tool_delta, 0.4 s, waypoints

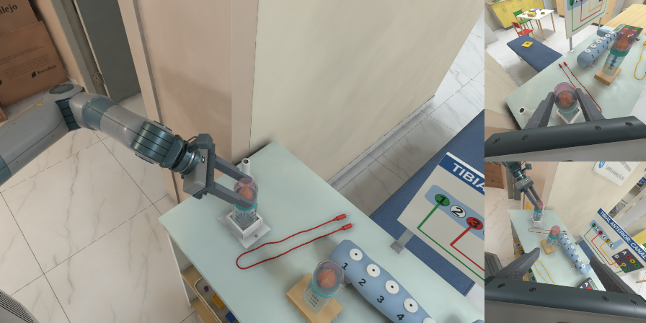R 207 523 3, 16 59 79, 95 -30 2, 128. L 25 712 471, 73 68 1, 2 -1 -100, 57. Base. Camera 878, 2 79 62, 100 -2 0

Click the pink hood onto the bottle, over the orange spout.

R500500500500500500500 L494500505500500500528 B500500500
